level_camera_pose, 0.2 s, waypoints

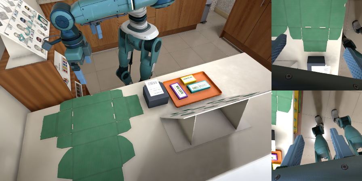R -219 395 704, 0 100 1, -65 -1 76, 50. L -217 392 427, 0 100 0, -5 0 100, 110. Base. Camera 717, -3 78 63, 100 4 0
R445599426500600501435499576050 L446598357500600500495500600110 B500500500

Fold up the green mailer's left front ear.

R448599424500600501436499577050 L445599356500600500476500597110
